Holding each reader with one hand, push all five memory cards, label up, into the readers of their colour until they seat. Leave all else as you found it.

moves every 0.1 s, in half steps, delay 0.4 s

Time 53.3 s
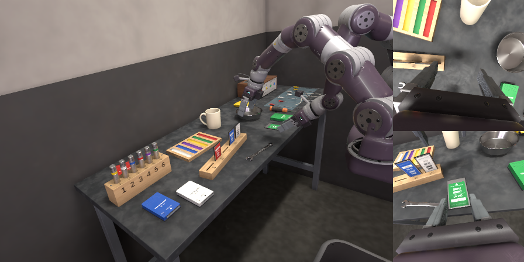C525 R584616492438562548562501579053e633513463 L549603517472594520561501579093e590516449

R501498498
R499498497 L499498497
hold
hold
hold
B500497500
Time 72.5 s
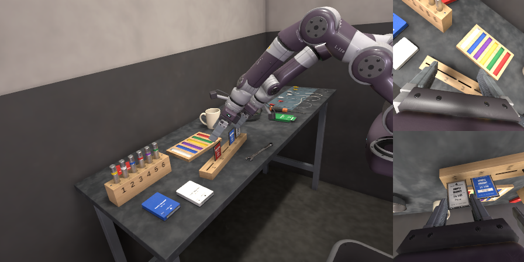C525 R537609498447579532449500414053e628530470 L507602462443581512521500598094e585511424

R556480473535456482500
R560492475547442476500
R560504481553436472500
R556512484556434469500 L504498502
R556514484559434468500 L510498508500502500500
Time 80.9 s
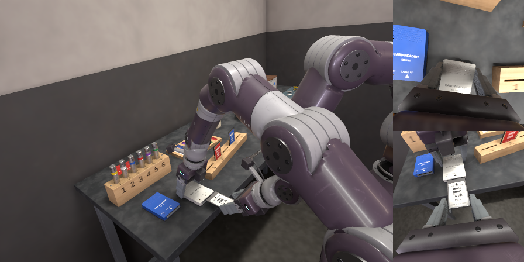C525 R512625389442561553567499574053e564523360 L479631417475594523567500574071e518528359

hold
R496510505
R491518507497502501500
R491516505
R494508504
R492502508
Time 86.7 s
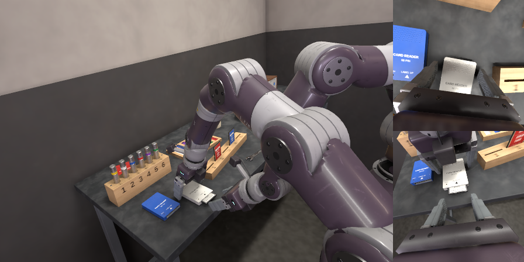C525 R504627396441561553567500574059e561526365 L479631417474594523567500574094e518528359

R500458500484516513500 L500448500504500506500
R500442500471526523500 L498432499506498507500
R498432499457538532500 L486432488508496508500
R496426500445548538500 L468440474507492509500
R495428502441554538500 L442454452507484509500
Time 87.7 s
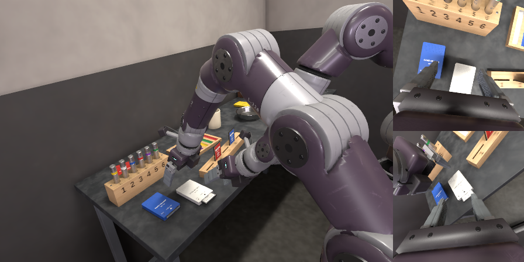C525 R503606396442566548581550530059e575510367 L472612411464589528562500579094e520515349

R485484509443560533500 L420482432503476510500
R485482509443562533500 L432484444503480510500
R485484509443564533500 L451488461503486510500
R485484509444564531500 L471492475501490507500
R485486509445564529500 L487494488
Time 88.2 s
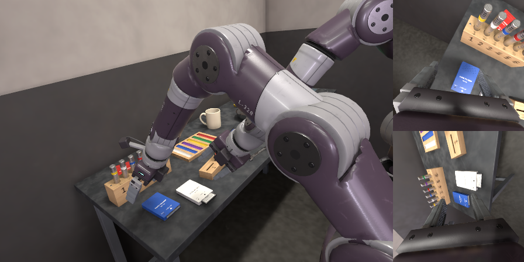C525 R499597398444571542552570451059e581506369 L446607390451584522540499592094e512512339

R486490507446564527500
R489496506451556523500
R491500505462546519500
R494500504476532512500
R499502502487516505500
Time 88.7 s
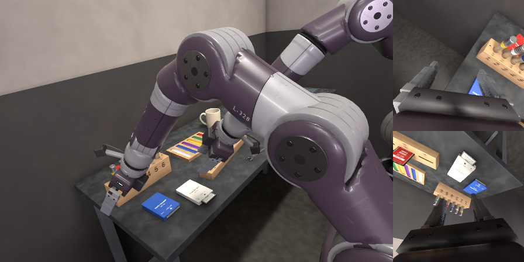C525 R494593400446576536487534407059e580506372 L434604380444581517529499596094e508513335

R502500501495506502500
hold
hold
hold
hold
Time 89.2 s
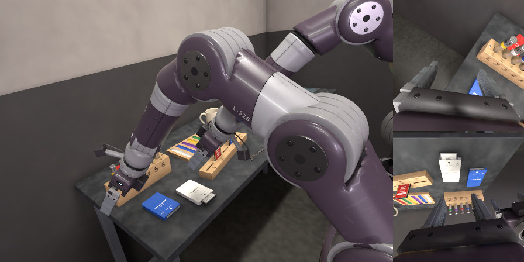C525 R492593402448579532449501414059e577506373 L434604380444581517529500596094e508513335

hold
L504498500
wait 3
B500498500
B502491500
L504498502 B504480500
R504500506499500502500 B505470500
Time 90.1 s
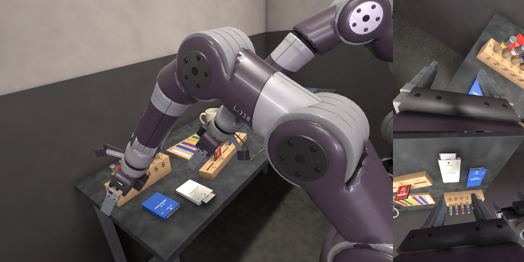C525 R492593402448579532448500414059e577506373 L434604380444581517529500596094e508513335

B507461500
B508452499
R504498500 B509446499
B510441500
R503498499 B511438500
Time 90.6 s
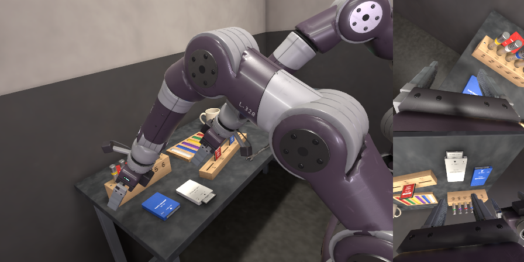C525 R495593408448579532448500414059e582506380 L438605387444581517529500596094e513513342

B512436499
B512435499
B511437500
B510441500
B509446499
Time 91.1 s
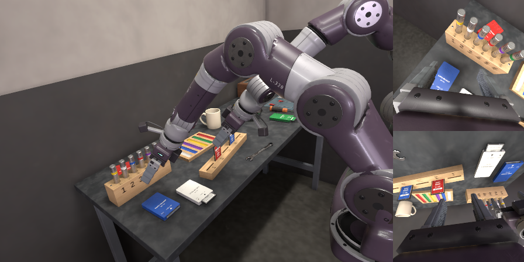C525 R513593434447579532448500414059e599506406 L456605413444581517529500596094e530513368

B508452499
B507460500
B506469500
B504479500
B502490500
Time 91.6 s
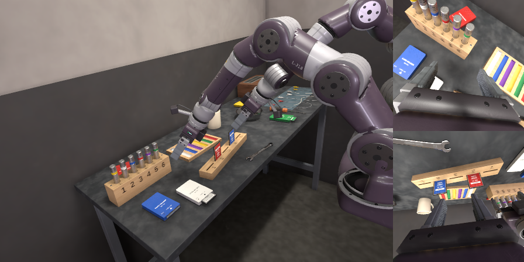C525 R533593464447579532448500415059e618506435 L476604442444581517529500596094e549513397

hold
hold
hold
hold
hold
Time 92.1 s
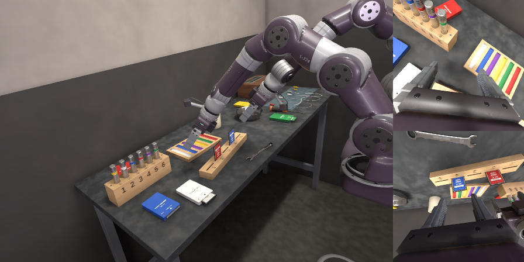C525 R541593477447579532448500415059e627506447 L484604456444581517529500596094e557513409

hold
hold
R500500500
R494508504
R487518510
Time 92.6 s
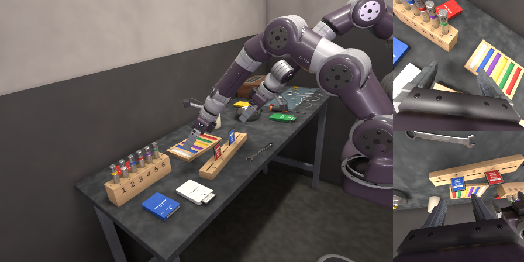C525 R541593476447579532448500415059e626506447 L484605455444581517529500596094e557513409

R480530518
R476538521500498500500
R483534515
R491520505
R499508502
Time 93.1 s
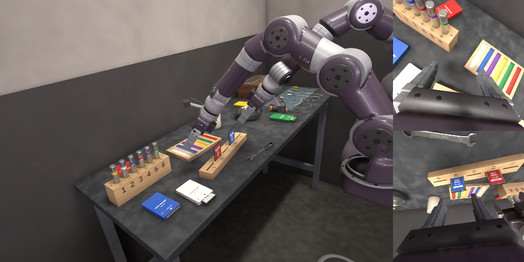C525 R539595477447579532448500415059e624508448 L484604455444581517529500596094e557513409

R500500500
hold
R502500501
hold
hold
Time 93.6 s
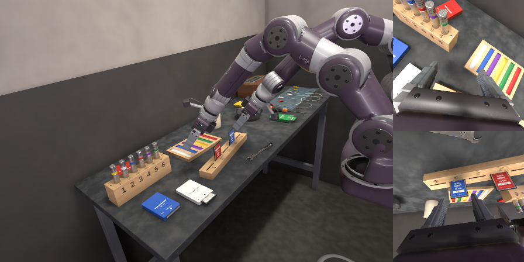C525 R534603480447579531449500414059e618514450 L483605455444581517529500596094e557513409

hold
hold
hold
R504498500
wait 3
R494514504
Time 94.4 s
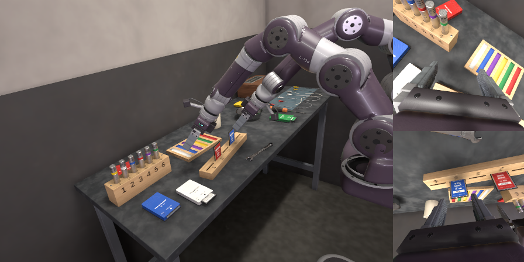C525 R534603480447579531449500414059e618514451 L484605455444581517529500596094e557513409

R483528510
R478532512
R480530511
R485524509501498503500
R491514507
R497508503
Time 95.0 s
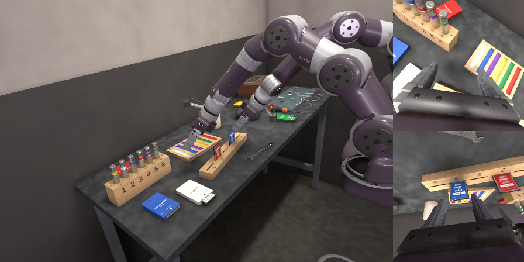C525 R533606482448579531449500414059e616517451 L484604455444581517529500596094e557513409

R497502501500500500460
R500498500500500500460
R503498499500500500490
R503496499499500502490
R503498499499500502490
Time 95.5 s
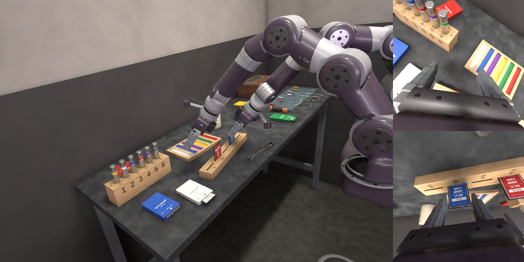C525 R528613484447579531450500414059e612523453 L484604455444581517529500596094e557513409

hold
hold
hold
hold
R503490499
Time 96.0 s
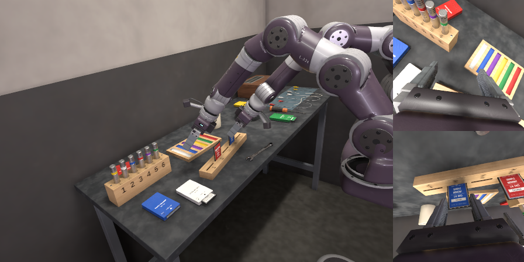C525 R528613484446579531450500414053e611523453 L484605455444581517529500596094e557513409

R503482499
R504474500
R504464500
R508458497
R514458493503498499500
R528460484511488494500
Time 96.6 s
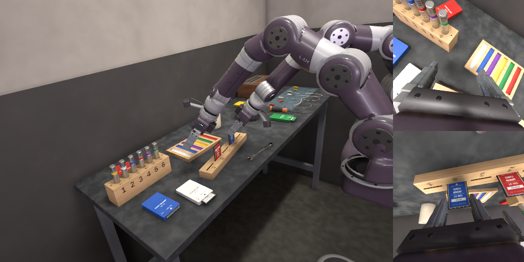C525 R528610484446579531450500414053e612522453 L484605455444581517529500596094e557513409

R543468474522474489500
R547482470535456484500
R543494470547440476500
R536504471554434473500
R530512475557432472500 L502498501
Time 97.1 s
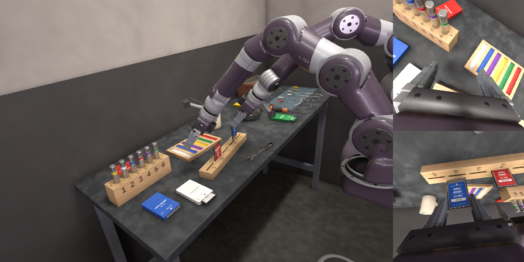C525 R532600481446578532456506411053e617514451 L483605455444581517529500596094e557513409

R528514475558434470500 L507498505500502500500
R530514475558436470500 L515498511499504497500
R528512475559436468500 L531498519498508495500
R528512475559436466500 L545498532499512493500
R527512476559438466500e497494486 L557498541497514490500e508498508
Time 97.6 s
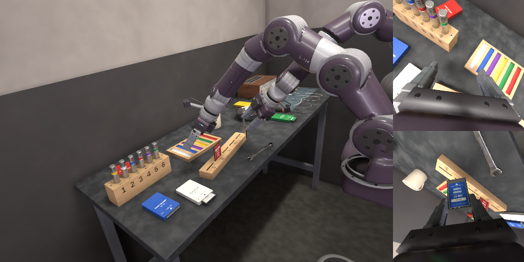C525 R542600474444574536517553417053e626511446 L484605455444581517529500596094e557513409

R527514476559438466500e493494486 L565498546496516490500e522496515
R527516476560440464500 L568496550494516489500e523496518
R526520478560442464500 L568494550494518489500e522496520
R524528479561442462500 L568496550496518490500
R524534479562444460500 L569498548496516490500
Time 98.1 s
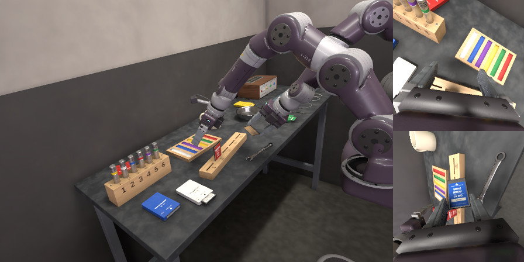C525 R549604467442569542571569485053e628511442 L495605463451585521539500592094e560512412

R521534481556448463500 L565500546494516489500
R518532483548456468500 L560502544494518489500
R516526487533472479500 L552508537493516491500
R510516491518484488500 L542508528495514491500
R506506496 L531506519497510492500
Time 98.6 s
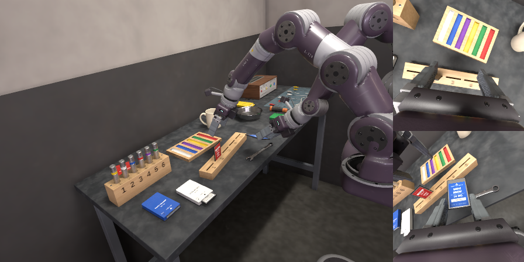C525 R556611461440564548576526560053e623512437 L513604477463590523553500585094e567511417

L521504513498506495500
R503498499
L504498500500502500500
hold
hold
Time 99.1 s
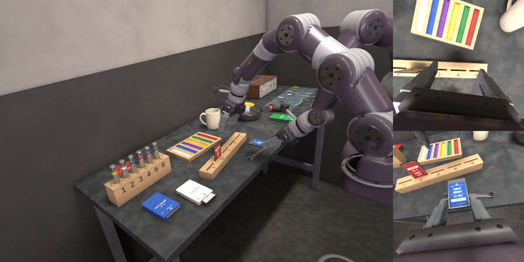C525 R558616459440562550564500577053e619516433 L524606485473594522563500578094e569513422

hold
B500505500
B500513500
B499522500
R496500494503500499500 B499531500
B499539500
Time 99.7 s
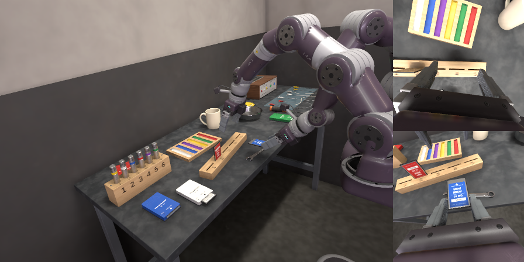C525 R559616459440562550564500577053e619516433 L525606486474594522564500577094e570514423

B498547500
B498553500
B498558500
B498562500
B498566500
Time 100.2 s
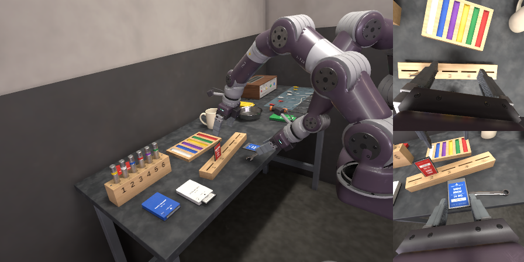C525 R549617449440562551564500577053e609517423 L516606476474594522564500577094e560514412

B498568500
B498568500
B498567500
B498565500
B498561500
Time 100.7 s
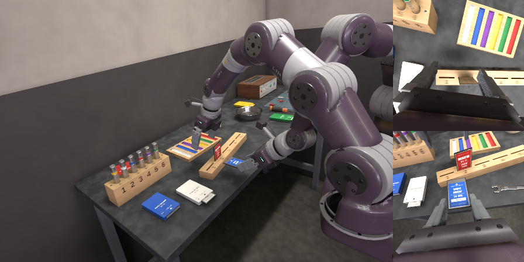C525 R527617424440562550564500577053e588517398 L494606451474594522564500577094e538514388

B498557500
B498551500
B499545500
B499537500
B499529500
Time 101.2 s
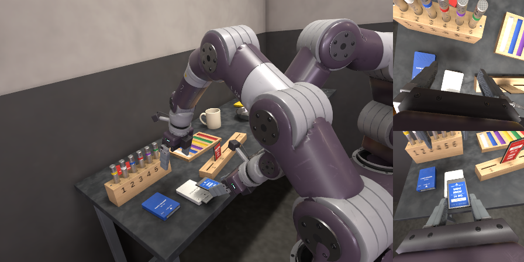C525 R503617397440562551564499577053e563517371 L469606423474594522564500577094e514514361

B499520500
B500511500
hold
hold
hold
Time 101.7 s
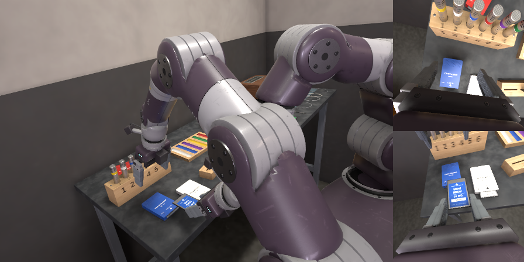C525 R487617379440562551564499577053e548517354 L453606406474594522564500577094e499514343

hold
hold
R501502498 L501510498
R502506501 L502526501
R501512503 L504546502
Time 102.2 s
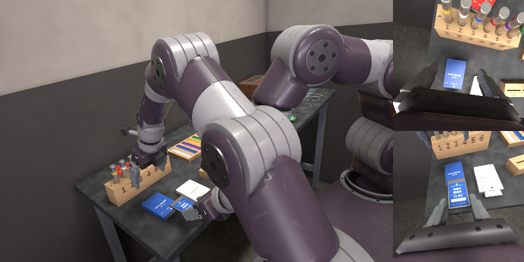C525 R486617378440562551564500577053e546517352 L452606405474594522564500577094e497514341

R502518501500498500500 L504558502
R502520501 L502564501
R502518501 L503562499
R502518501 L503554499
R502518501 L503546499
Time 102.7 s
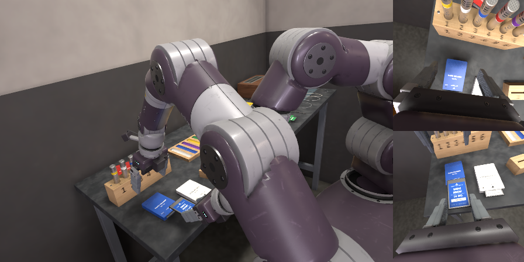C525 R485618378440562551564500577053e545518352 L452612405474594521564500577094e495517343

R502512501500498500500 L503532499
R503508499 L503518499
L503506499
hold
hold
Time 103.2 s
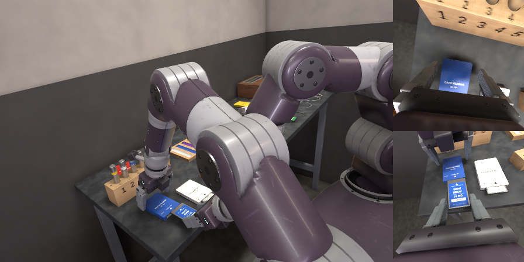C525 R485624378440562550563499577053e542523352 L452629405474594521564500577094e493526349

L501498498500500500460
L501498498500500500460
L503498499500498500460
L503500499500498500490
L502502501500500500490
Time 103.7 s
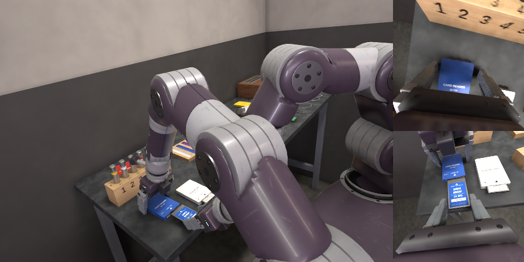C525 R485625378439562550563499578053e541524352 L452631405474594522564500577094e492527349

L503508499500502500490
L501510498
L501510498
hold
hold
